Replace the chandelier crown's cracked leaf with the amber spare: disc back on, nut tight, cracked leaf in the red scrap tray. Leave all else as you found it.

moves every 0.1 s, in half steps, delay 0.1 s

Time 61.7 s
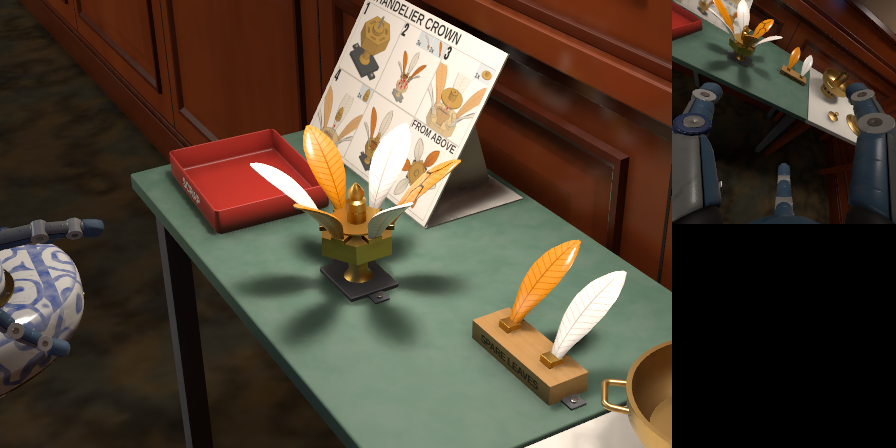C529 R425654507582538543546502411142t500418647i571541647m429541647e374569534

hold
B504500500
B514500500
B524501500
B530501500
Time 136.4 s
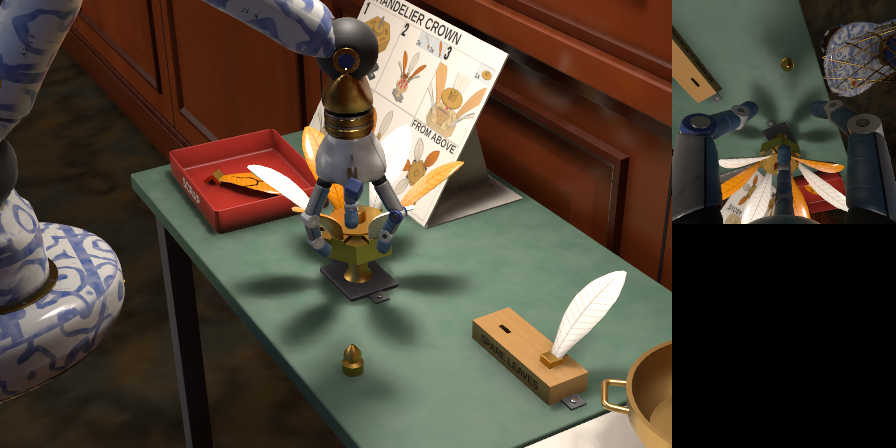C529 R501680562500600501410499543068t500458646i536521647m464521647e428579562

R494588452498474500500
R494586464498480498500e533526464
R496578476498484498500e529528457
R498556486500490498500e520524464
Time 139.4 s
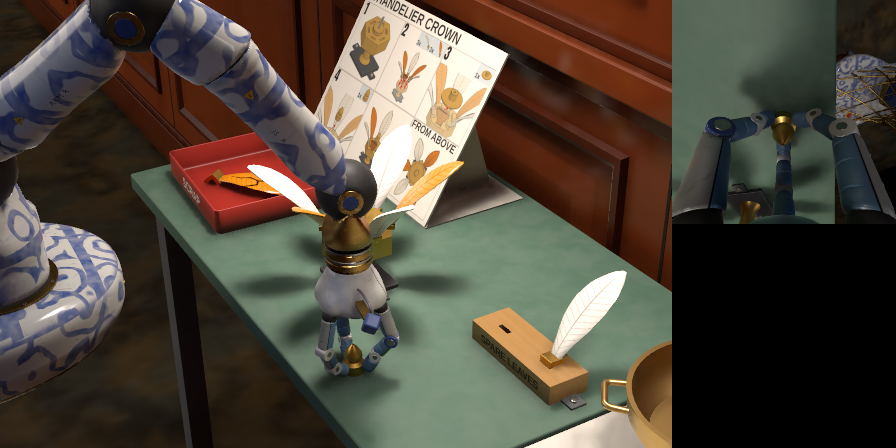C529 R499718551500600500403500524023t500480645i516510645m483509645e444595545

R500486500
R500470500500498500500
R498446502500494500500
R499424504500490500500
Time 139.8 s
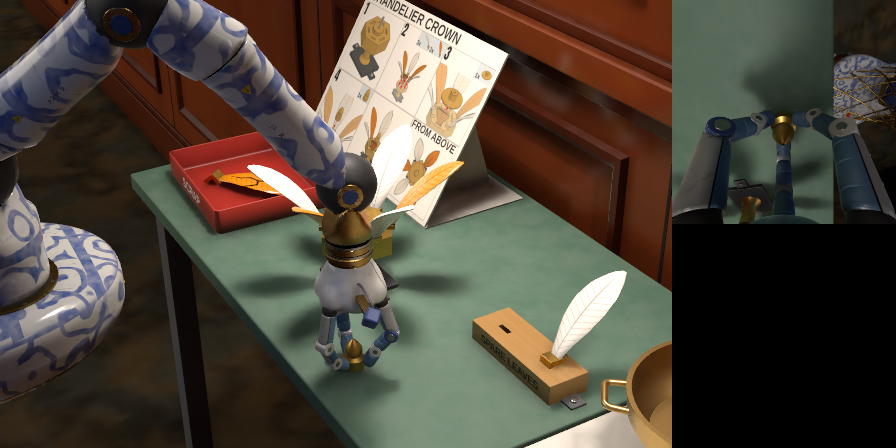C529 R499714551500600500403500522023t500480645i516510645m483509645e441592545

R502406510500482502500
R502398514500476502500e456464491
R502396524500472502500e457470487
R504400534500470502500e463478486
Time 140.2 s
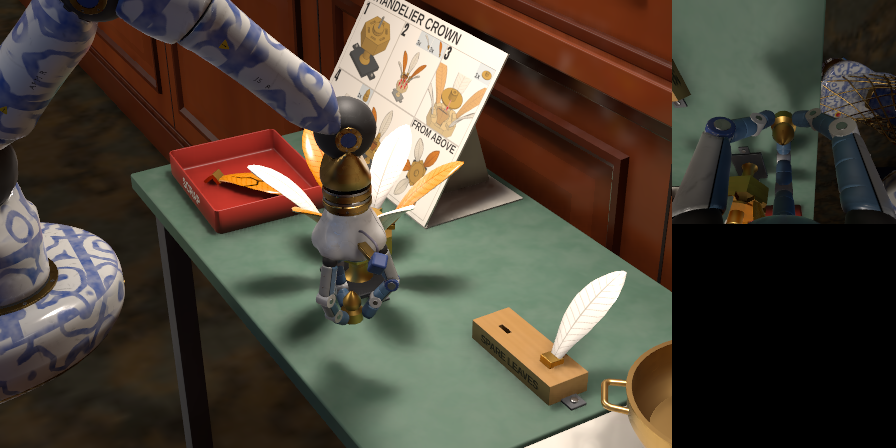C529 R500693554500600500400500508023t500480645i516510645m483509645e431584544

R504406550500468502500e474486490
R505418564500466502500e486494490
R504436583500464502500e503504491
R502458595502466502500e518512497
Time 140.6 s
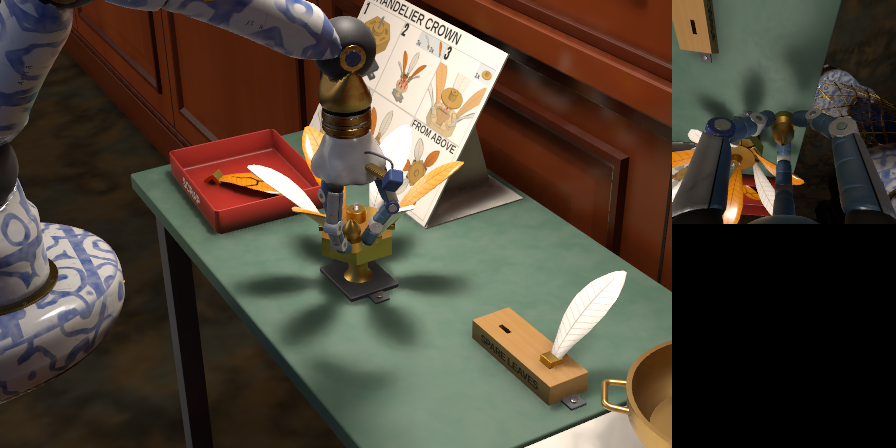C529 R500676564500600500401500486023t500480645i517509645m483509645e428582543

R503480603502466500500e529518505
R501498605502468500500
R501518605502470502500
R501532601500472502500
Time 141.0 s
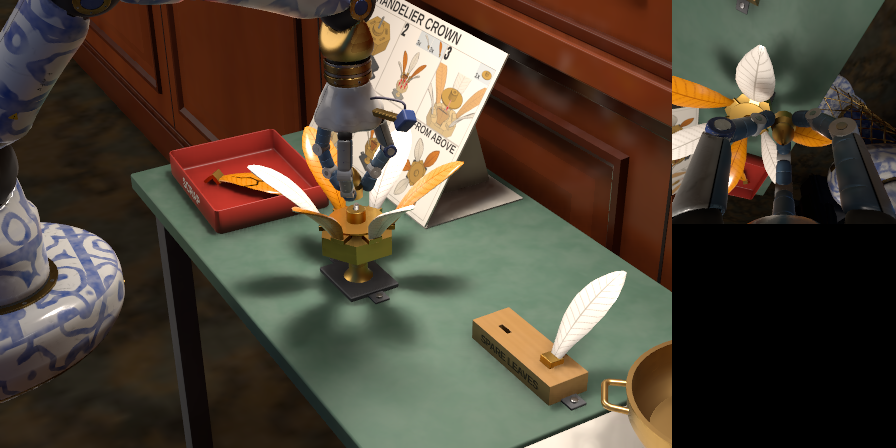C529 R500670585500600500408500461023t500480645i517509645m483509645e433585545

R504546586500476500500
R506552570502482498500
R503546542502488498500
R503534516
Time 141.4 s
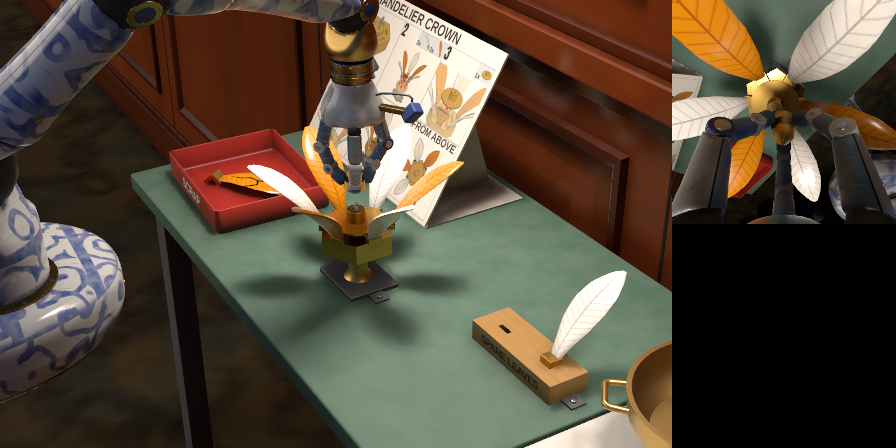C529 R501681606499600500417499444023t500480645i517509645m483509645e444593554

R500516502
R500504500502500500500
hold
Rt500512494i485492492m516493492
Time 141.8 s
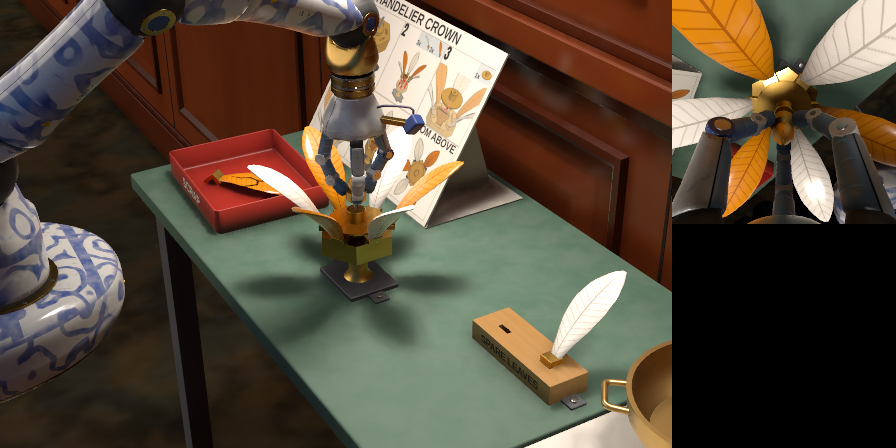C529 R501684607499600500418500443023t500480645i517509645m483509645e445594554

hold
R500500498
R500504498
R500508500
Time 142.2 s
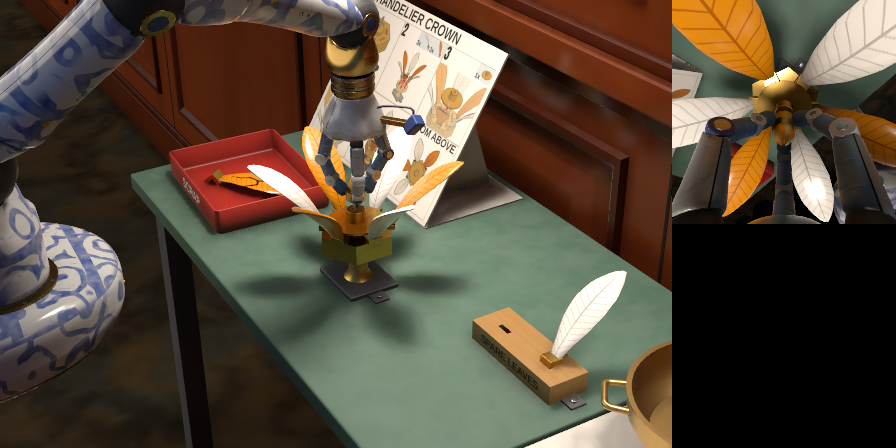C529 R501684607499600501418500443023t500480645i516510645m483510645e445594554

R500512500
R498512500
R498512500500504500500
R500506500500522500500
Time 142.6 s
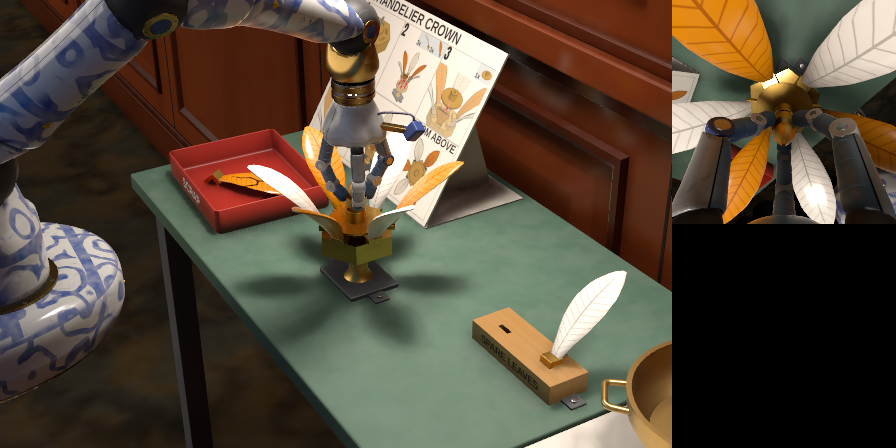C529 R501687607499600501418500443023t500480645i516510645m483510645e446595554

R500502498500544500500
R500502498500572500500
R500500500500594500500
R500500500500604500500
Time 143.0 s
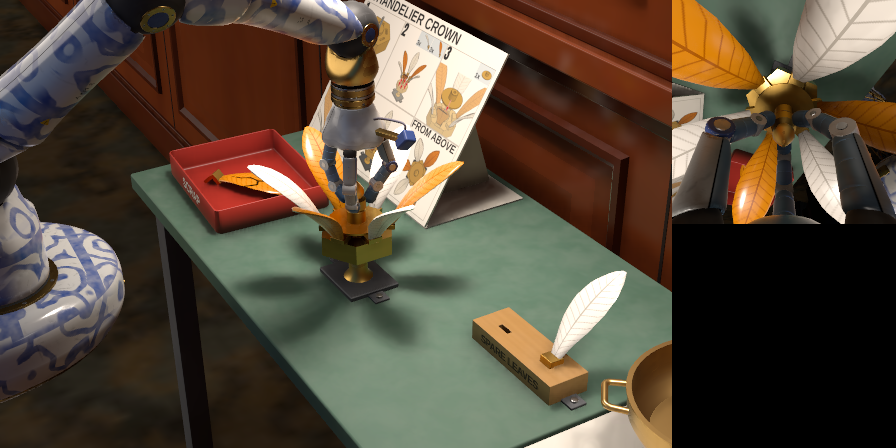C529 R501688607499600501404500473023t500480645i517510645m483510645e445593556

R500500498498604500500
R500500498498604500500
R500500500500602500500
R500500498500602500500
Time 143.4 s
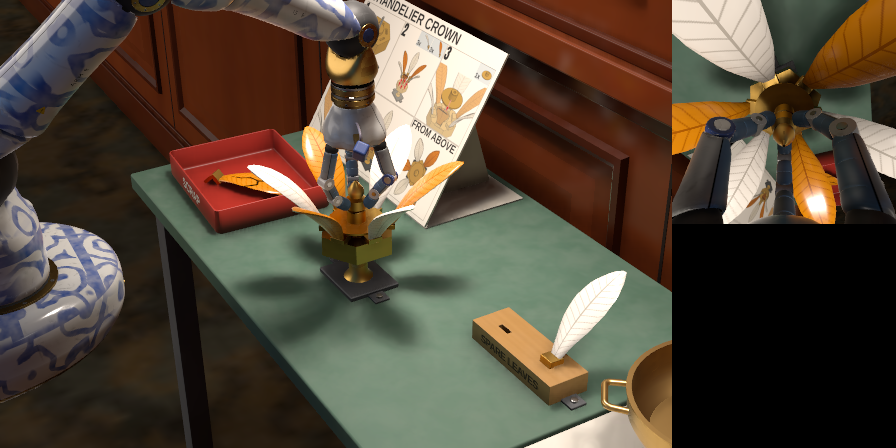C529 R501688607499600500413499550023t500481645i517510645m483510645e442590562

R500500498500604500500
R500500500500604500500
R500500500500604500500
R500498498500604500500
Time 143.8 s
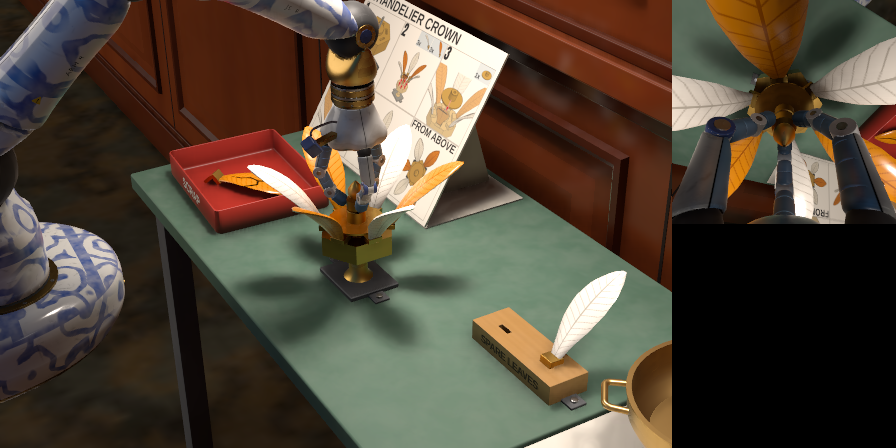C529 R501688607499600501474499597023t500481645i517510645m483511645e440588568

R500498498500604500500
R500500500498602500500
R500498500498602500500
R500498498500602500500
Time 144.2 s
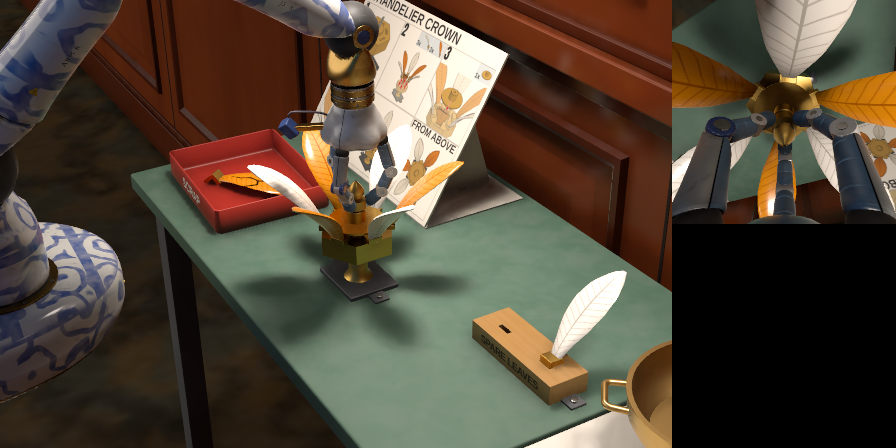C529 R501688607499600501551500586023t500481645i517510645m484511645e437587573

R500498498500604500500e494498515
R500498500500604500500t500510496i483492491m514491492
R500498498500602500500
R500498498500602500500
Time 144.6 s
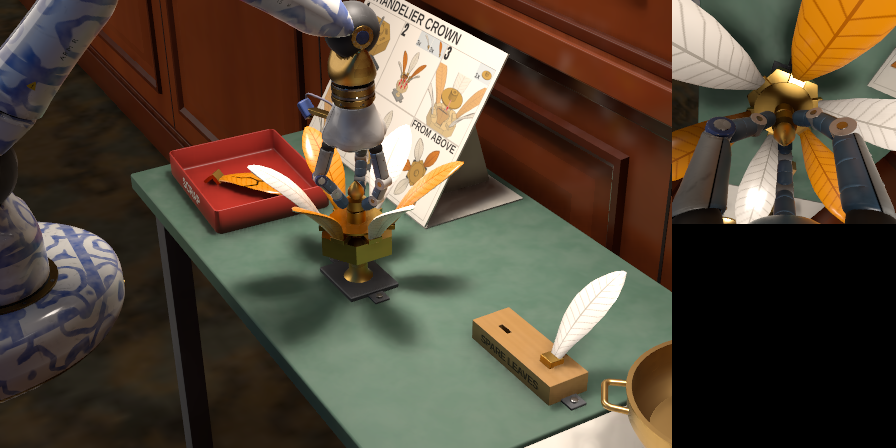C529 R501688607499600501597501524023t500481645i517510645m484511645e436586578

R500498498500604500500
R500498498498604500500
R500498498498606500500
R500498498500604500500
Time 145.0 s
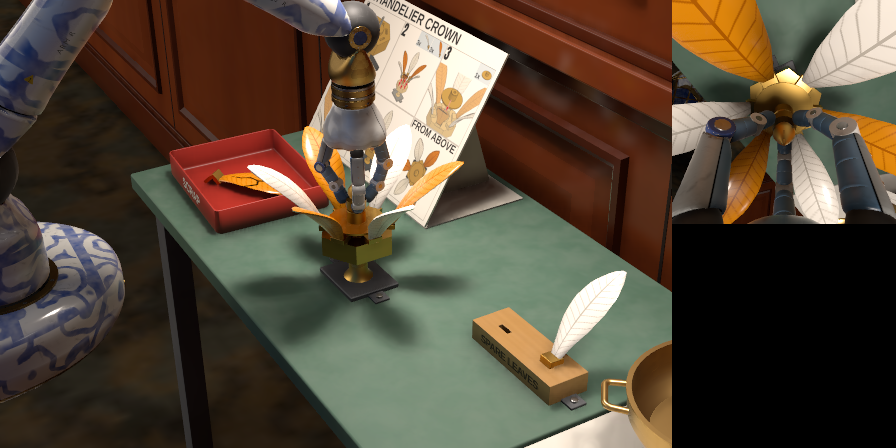C529 R501688607499600501585501448023t500480645i517510645m484510645e434586583

R500498498500604498500
R500498498498602500500
R500498500498604500500t500512495i483494492
R500498500500606500500
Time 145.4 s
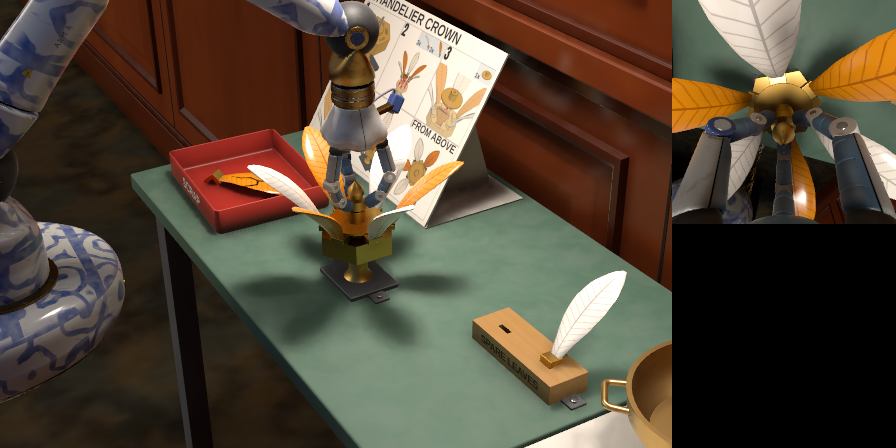C529 R501688607499600501523501403023t500480645i517509645m484510645e432587588

R500498498500604500500
R500498498498602500500
R500496498498602500500
R498496498498604500500
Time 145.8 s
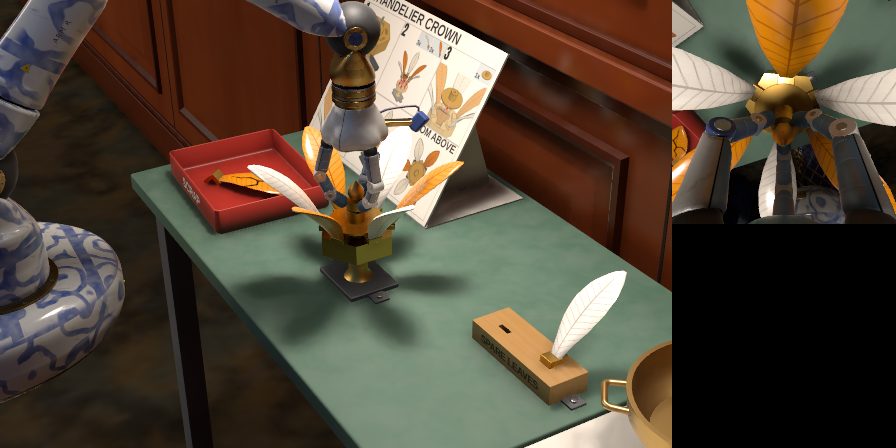C529 R501688607499600501438500422023t500480645i516510645m483510645e430588595

R498498500500600500500i485492492m517493491
R500498500500584500500
R500496500498560500500e492510524
R500496500498530500500
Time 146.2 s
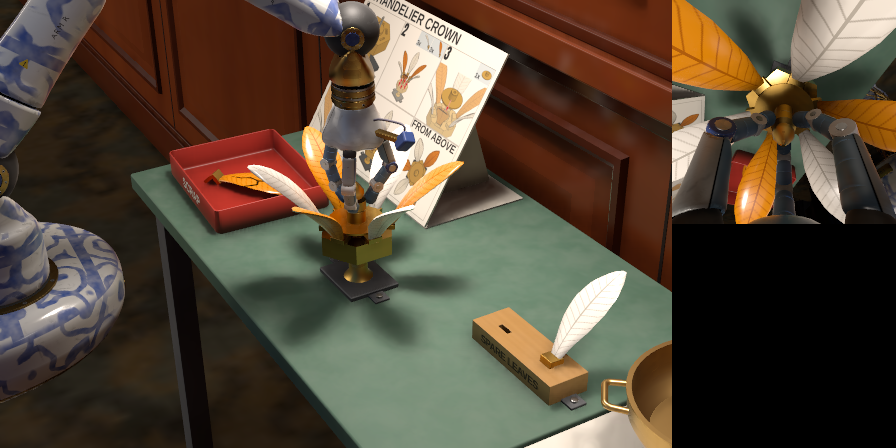C529 R501688607499600501402499478023t500481645i516510645m483510645e429590600

R498496498500508500500
hold
R500496498500500500500
R500498500t500508496i488494494m512494494
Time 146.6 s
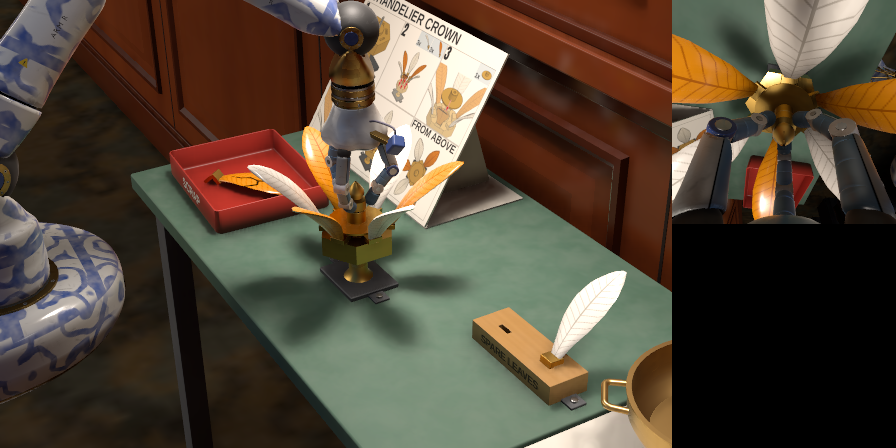C529 R501688607499600501401499486023t500481645i516510645m483510645e428590601

Rt500503499i496498498m504498498e499504508
R498500498500496500500t500499500i501500500m499500500
R498500498500478500500t500499500i501501500m499501500e497504509
R500500498500454500500t500498500i501501500m499501500
